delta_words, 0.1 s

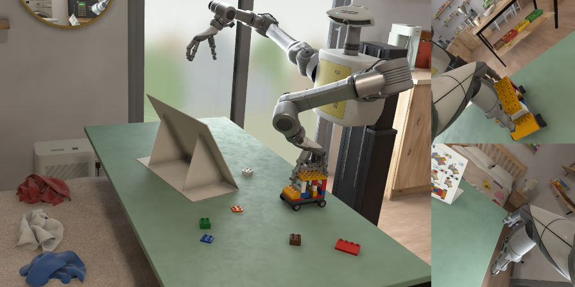R -34 419 2281, 0 100 0, -92 0 -38, 104, tips 9 -10 133, 25 112 135, 6 113 135, -11 113 131. L 350 648 1501, 0 100 0, -93 0 -36, 74, tips 9 11 133, 16 -112 134, 7 -47 81, -11 -43 72. Base. Camera 749, 2 34 94, 100 -6 0

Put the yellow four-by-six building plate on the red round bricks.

R right 0 tipaway 0t500500500i500500500m500500500r500500500 L right 0 tipaway 0 close 2t500499500i500502500m500500500r500500500 B500500500
